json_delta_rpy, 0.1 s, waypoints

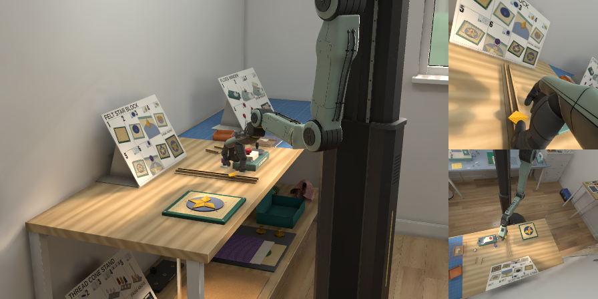R -74 -498 41, 6 -6 -100, -29 -96 4, 24, tips 22 26 129, 22 86 131, 8 52 90, -14 49 79. Base. Camera 1577 791 746, -75 -60 -29, -63 78 0

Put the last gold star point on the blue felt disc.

{"arm": {"position": {"x": -4.3, "y": -0.8, "z": -5.1}, "rotation": {"roll": 0.0, "pitch": 0.2, "yaw": 0.1}, "thumb": {"thumb_x": 0.1, "thumb_y": 0.4, "thumb_z": 0.0}, "index": {"index_x": -0.3, "index_y": 0.1, "index_z": 0.0}, "middle": {"middle_x": 0.0, "middle_y": 0.0, "middle_z": -0.6}, "ring": {"ring_x": 0.0, "ring_y": 0.0, "ring_z": -0.8}}, "base": {"forward": 0.8, "left": 0.0, "turn_left": 0.0}}
